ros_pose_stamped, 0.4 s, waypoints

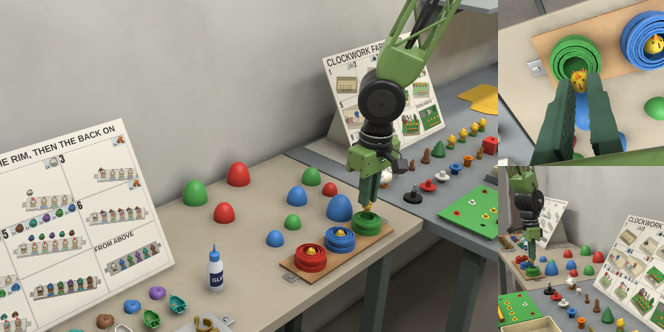R 619 5 71, 1 0 -100, 58 81 0, 14. Base. Camera 636 1064 699, 19 -86 -47, -97 -22 1
pose: {position: {x: 0.6194, y: 0.0045, z: 0.0709}, orientation: {x: 0.307, y: 0.952, z: 0.001, w: 0.005}}
gripper: {position: 0.0138}
base: {forward: 0.0000, left: 0.0000, turn_left: 0.000}

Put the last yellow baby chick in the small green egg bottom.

pose: {position: {x: 0.6143, y: 0.0013, z: 0.0545}, orientation: {x: 0.308, y: 0.951, z: -0.001, w: 0.003}}
gripper: {position: 0.0122}
base: {forward: 0.0001, left: 0.0001, turn_left: 0.000}
